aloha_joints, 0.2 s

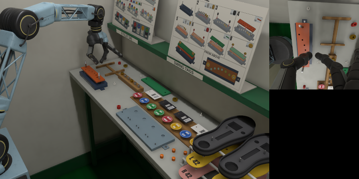R joints -25 29 -2 74 1 76 27, 747 298 122, 2 1 -100, 100 -8 2, 8, tips 0 -18 176, 30 125 157, 0 13 178, -30 125 157. Torso joints 258. Base. Camera 68 -1015 783, 50 70 -51, 81 -58 -1
[-0.432, 0.515, -0.038, 1.284, 0.022, 1.319, 0.472, 0.05, 0.000, -0.018, 0.176, 0.030, 0.125, 0.157, 0.000, 0.013, 0.178, -0.030, 0.125, 0.157, 0.258, 0.000, 0.000, 0.000]

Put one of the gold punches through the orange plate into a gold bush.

[-0.415, 0.555, -0.066, 1.238, 0.037, 1.325, 0.542, 0.16, 0.000, -0.025, 0.176, 0.030, 0.125, 0.157, 0.000, 0.022, 0.178, -0.030, 0.124, 0.157, 0.257, 0.000, 0.000, 0.000]
